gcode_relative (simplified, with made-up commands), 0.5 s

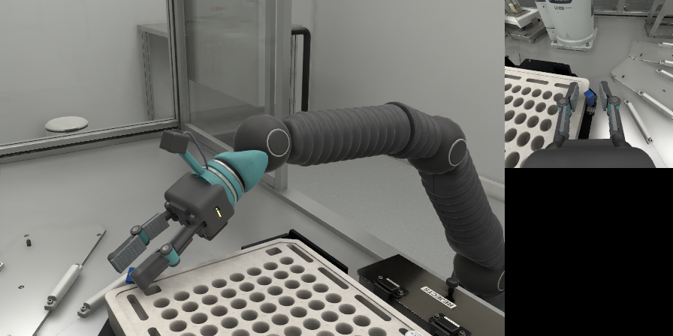R 883 82 920, 88 21 -42, 23 -97 0, 36. Camera 1027 588 1240, -48 -80 -36, -86 52 0

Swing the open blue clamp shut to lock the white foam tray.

G91 G1 X0.1 Y0.4 Z-0.8 A0.1 B-0.1 C-2.7 S0.0
